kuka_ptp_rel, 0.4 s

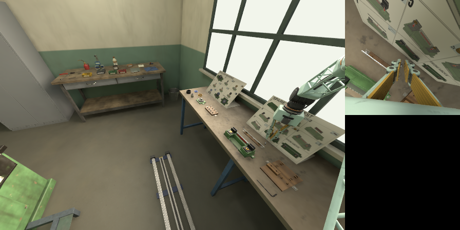R joints 7 49 87 0 45 4, 901 -101 70, -1 0 -100, -19 -98 0, 13. Torso joints 147. Base. Camera 54 252 728, 68 38 -63, 49 -87 0

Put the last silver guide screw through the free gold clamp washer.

PTP_REL {A1 0.01, A2 -0.05, A3 1.37, A4 -0.02, A5 -1.33, A6 0.01}
